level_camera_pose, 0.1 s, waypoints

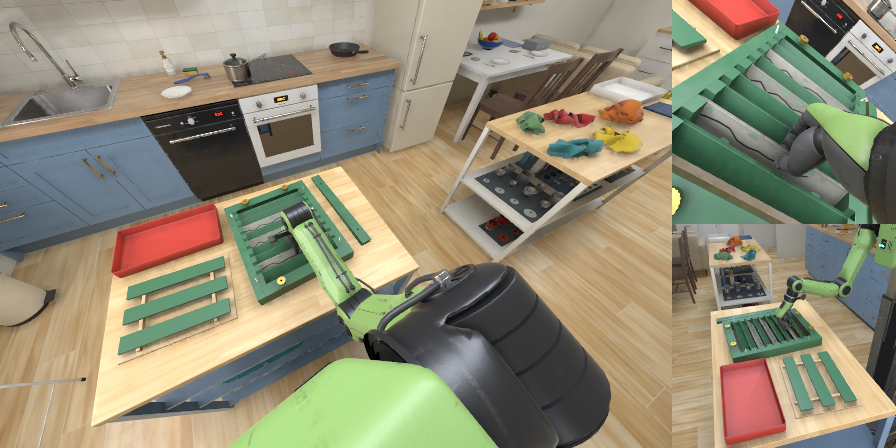R -141 668 411, 13 96 -23, -49 27 83, 0, tips 15 37 124, 16 57 125, 7 44 68, -10 40 59. Base. Head -35 52. Camera 704, 0 79 62, 100 0 0
R465667353513596477451527583000t500500500i500500500m500500500r500500500 B500500500 E500500

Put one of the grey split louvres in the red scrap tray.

R464666354520592466454540579000t501511497i502489496m500500496r500501498
